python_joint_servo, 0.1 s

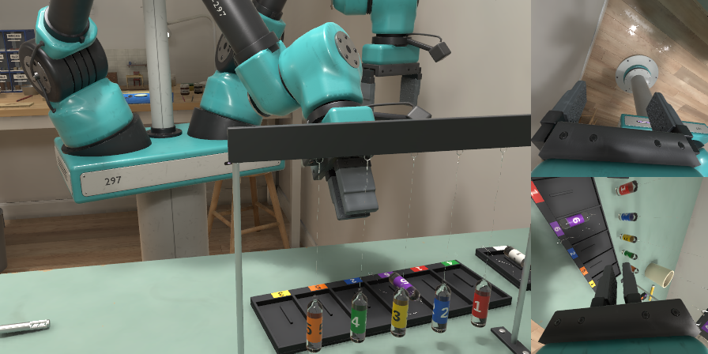R joints -21 52 109 -106 38 36, 704 3 126, 60 -15 -79, 77 -17 62, 13. L joints -2 15 139 -39 33 37, 420 298 182, 0 0 -100, 0 -100 0, 94. Camera 1114 -333 329, -84 45 -31, 47 88 -1
right.servo_j([-0.358, 0.906, 1.902, -1.850, 0.662, 0.626])
right.gripper.move(0.013)
left.servo_j([-0.032, 0.262, 2.432, -0.689, 0.570, 0.640])
left.gripper.move(0.094)

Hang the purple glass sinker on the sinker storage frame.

right.servo_j([-0.385, 0.924, 1.872, -1.627, 0.597, 0.208])
